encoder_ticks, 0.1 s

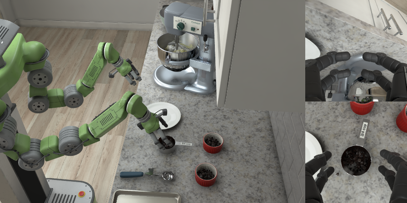R joints -19 28 64 35 38 -118 133, 692 1 84, 50 13 -85, 26 -97 0, 94, tips 18 -55 147, 18 55 147, -18 55 147, -18 -56 146. L joints 24 -17 88 75 122 145 32, 510 385 95, 52 23 -82, -40 92 0, 20, tips 18 18 131, 18 -18 131, -18 -18 131, -18 18 131. Torso joints 574. Camera 793 -962 1136, -11 74 -66, 99 12 -3
1833,2368,2774,2450,2476,703,3561,94,18,-55,147,18,55,147,-18,55,147,-18,-56,146,2317,1860,3048,2899,3440,3696,2416,20,18,18,131,18,-18,131,-18,-18,131,-18,18,131,574

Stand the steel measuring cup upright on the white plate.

1834,2363,2772,2453,2473,708,3558,92,18,-53,147,18,54,147,-18,54,147,-18,-53,146,2317,1860,3048,2899,3440,3696,2415,20,18,18,130,18,-18,130,-18,-18,130,-18,18,130,574
